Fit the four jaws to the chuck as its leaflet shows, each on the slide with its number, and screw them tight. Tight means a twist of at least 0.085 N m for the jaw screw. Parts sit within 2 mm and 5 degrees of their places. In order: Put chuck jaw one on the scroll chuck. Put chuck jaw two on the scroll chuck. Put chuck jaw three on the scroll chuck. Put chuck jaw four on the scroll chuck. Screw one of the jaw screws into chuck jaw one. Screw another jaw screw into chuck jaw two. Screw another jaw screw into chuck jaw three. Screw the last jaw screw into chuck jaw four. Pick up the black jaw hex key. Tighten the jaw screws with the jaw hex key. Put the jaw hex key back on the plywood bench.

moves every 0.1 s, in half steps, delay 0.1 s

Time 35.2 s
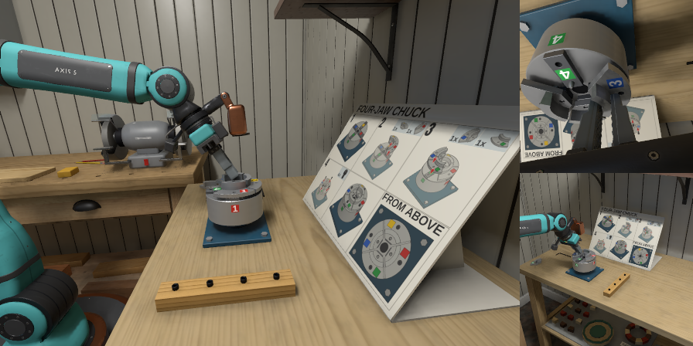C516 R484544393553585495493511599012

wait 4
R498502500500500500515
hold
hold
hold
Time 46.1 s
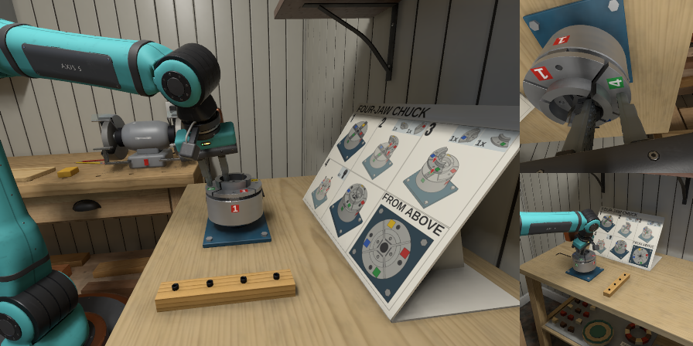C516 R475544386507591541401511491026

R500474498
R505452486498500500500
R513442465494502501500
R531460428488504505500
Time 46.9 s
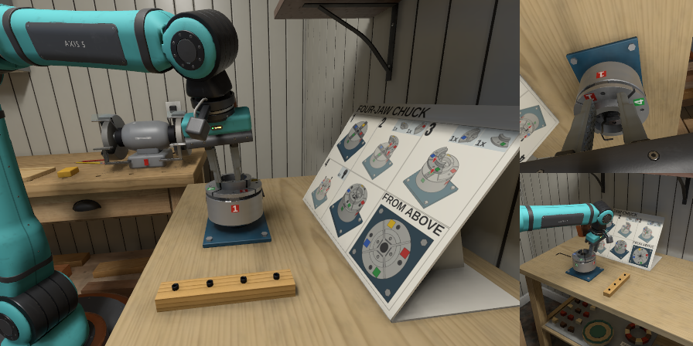C516 R484538366505596529400507494026

R565572380468504504500
R564572387468504504500
R561566397472504505500
R550558414476502505500
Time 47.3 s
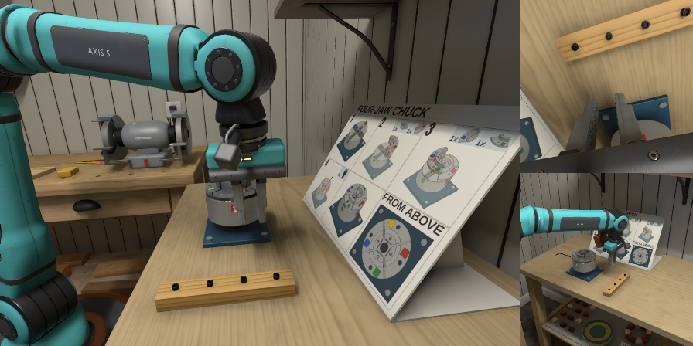C516 R496550345502599511400503496022

R539548431482502503500
R524536457
R513526476494500500500
R504514492
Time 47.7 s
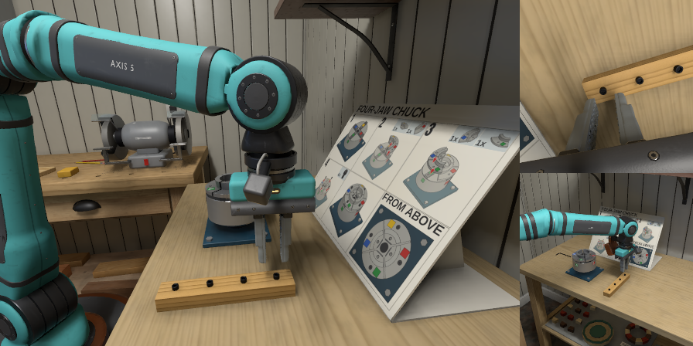C516 R503559333500600502400500497022

hold
R500500502498500500500
R498498502
hold
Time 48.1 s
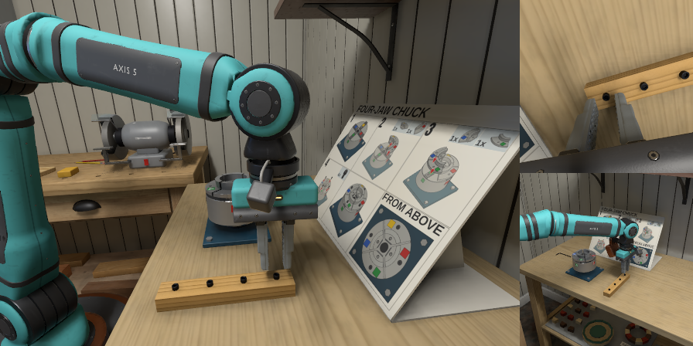C516 R503560333500600500400500497022

hold
hold
R500510500
R500522500
R500528500
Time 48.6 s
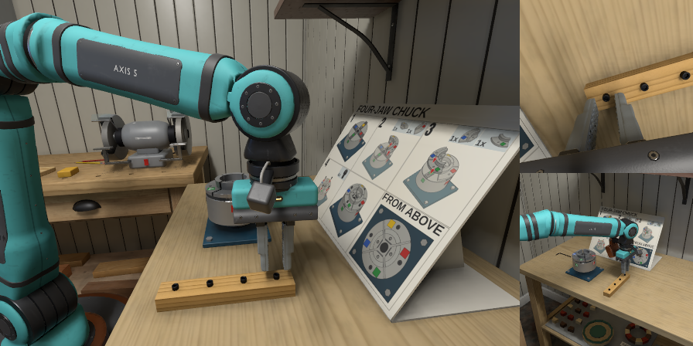C516 R503562332500600500400500497022

R498524500
R498514502
hold
hold
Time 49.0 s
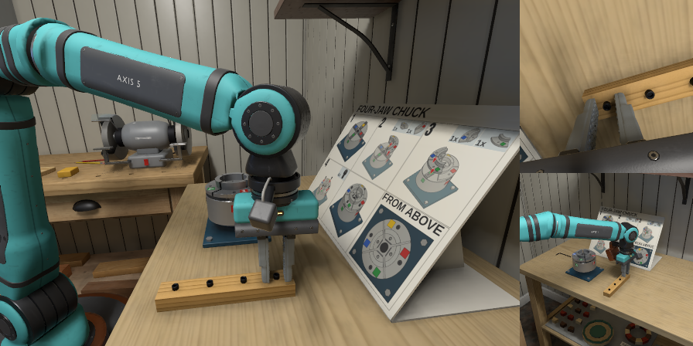C516 R503566332500600500400500497022

R498496502500500500478
hold
hold
hold
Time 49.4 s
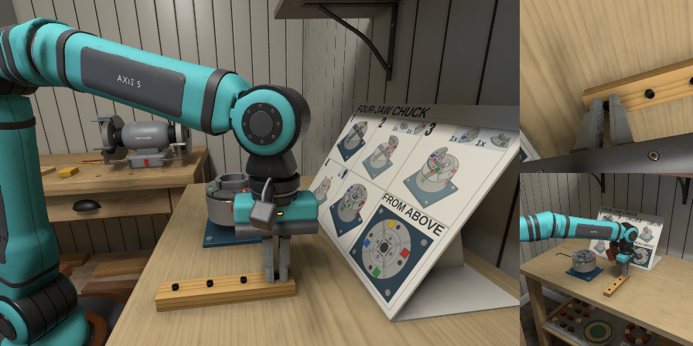C516 R503566332500600500400500497009

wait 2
R498488502
R498474502
R496452504
R494438512
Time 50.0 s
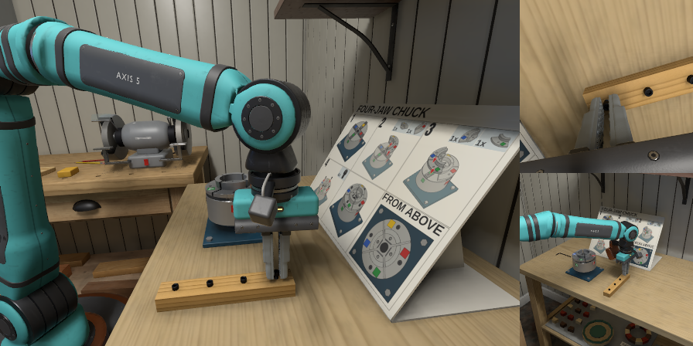C516 R503563332500600500400500497009

R481430539
R466432569498498500500
R451432596498496500500
R444432610500494502500
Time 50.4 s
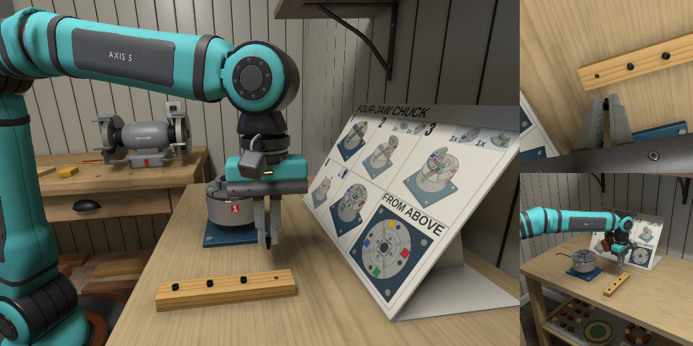C516 R500552340500600499400500496009

R445430614502494502500
R448430613502494502500
R451438607502494500500
R455452595502494500500
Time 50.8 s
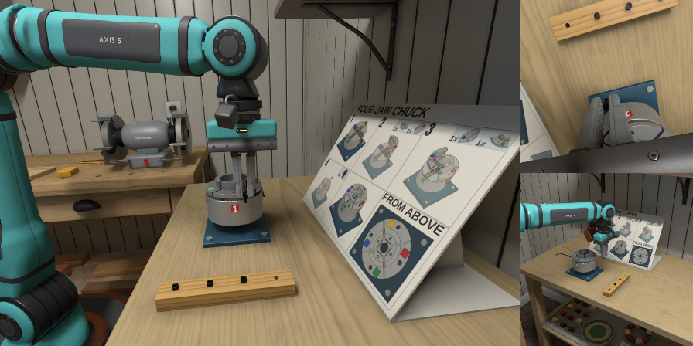C516 R490540360499600499400499492009

R466482571502494498500
R478512546
R488526523
R495526510
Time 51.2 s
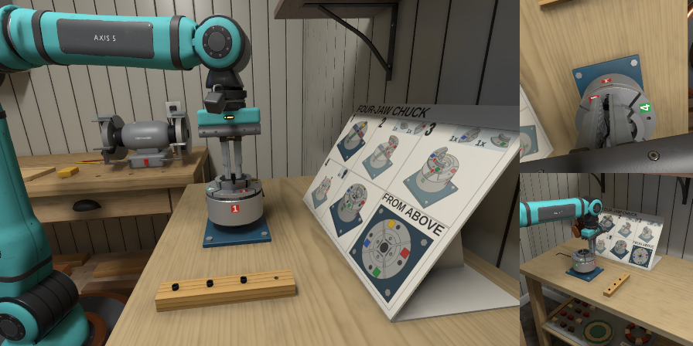C516 R485538372500600500401500489009

hold
R498506500
hold
hold
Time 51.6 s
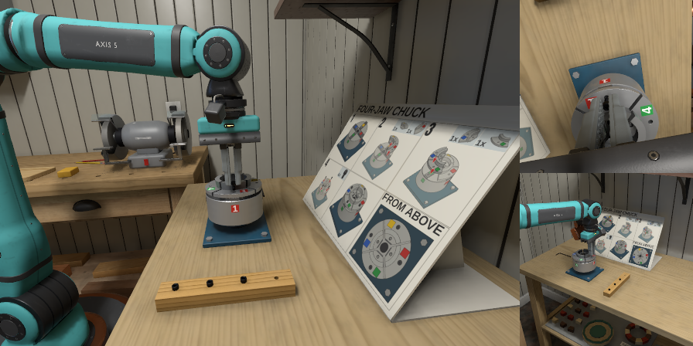C516 R485541372500600500401500489009

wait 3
R498504502
R498508502
R498514500
R500514500
R500510500
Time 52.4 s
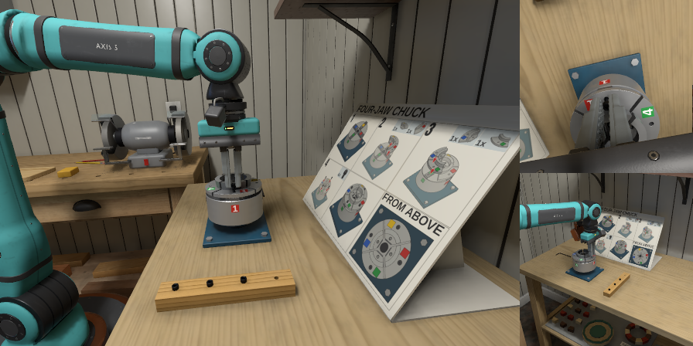C516 R485542372500600500401500489009

R498504500500500500510
R498500500500500500504
hold
hold
